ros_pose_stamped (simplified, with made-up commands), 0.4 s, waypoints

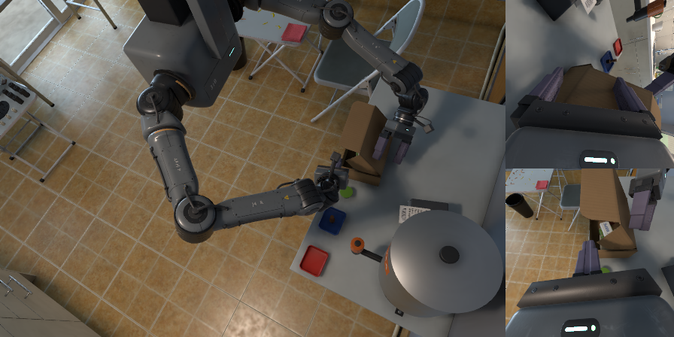R 500 -110 185, -6 80 -60, 99 14 9, 0. L 637 -7 114, -9 -82 -56, -61 -40 68, 94. Base. Camera 659 -587 1217, -36 31 -88, 89 41 -22
right_pose: {position: {x: 0.5002, y: -0.1101, z: 0.1852}, orientation: {x: -0.572, y: -0.688, z: -0.321, w: 0.310}}
right_gripper: {position: 0.0000}
left_pose: {position: {x: 0.6366, y: -0.0069, z: 0.1137}, orientation: {x: 0.828, y: -0.307, z: 0.116, w: 0.454}}
left_gripper: {position: 0.0939}
base: {forward: 0.0000, left: 0.0000, turn_left: 0.000}

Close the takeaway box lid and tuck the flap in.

right_pose: {position: {x: 0.4591, y: -0.0467, z: 0.2090}, orientation: {x: -0.715, y: -0.507, z: -0.255, w: 0.408}}
left_pose: {position: {x: 0.6362, y: -0.0069, z: 0.1134}, orientation: {x: 0.828, y: -0.308, z: 0.117, w: 0.453}}
base: {forward: 0.0001, left: 0.0000, turn_left: 0.000}
